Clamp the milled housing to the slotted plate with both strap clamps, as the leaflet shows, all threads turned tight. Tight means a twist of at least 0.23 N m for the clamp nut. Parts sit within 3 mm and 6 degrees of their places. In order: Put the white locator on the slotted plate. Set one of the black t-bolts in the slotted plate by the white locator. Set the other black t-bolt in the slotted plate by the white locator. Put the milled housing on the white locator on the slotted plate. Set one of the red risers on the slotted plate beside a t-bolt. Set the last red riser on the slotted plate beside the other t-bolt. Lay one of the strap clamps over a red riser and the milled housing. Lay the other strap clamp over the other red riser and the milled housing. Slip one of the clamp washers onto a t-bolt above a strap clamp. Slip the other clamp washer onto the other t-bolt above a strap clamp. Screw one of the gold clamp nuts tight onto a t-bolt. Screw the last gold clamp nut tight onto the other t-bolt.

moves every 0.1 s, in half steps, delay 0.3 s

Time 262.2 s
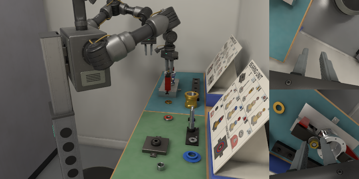C523 R550617602499600500442499582026e539533543 L521607672500600500400500499026e463521685

R500498500502388499500
R500500500502390499500e483472506
R500500500500392500500
R499500498500390500500
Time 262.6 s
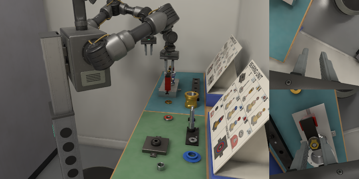C523 R550618603499600501403499522026e537528544 L521607672500600500400500499026e463521685

R500500500502390499500
R500498500502390499500e494490500
R499500498502388499500e500498500
R499500498502390499500e504504499
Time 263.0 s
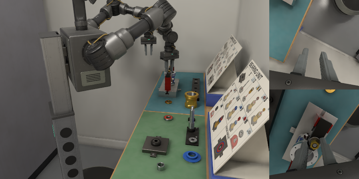C523 R550618603499600500417499445026e533523545 L521607672500600500400500499026e463521685

R500500500502390499500
R500500500502390499500e498498501
R500500500502390499500e502502499
R500500500502390499500e504506499
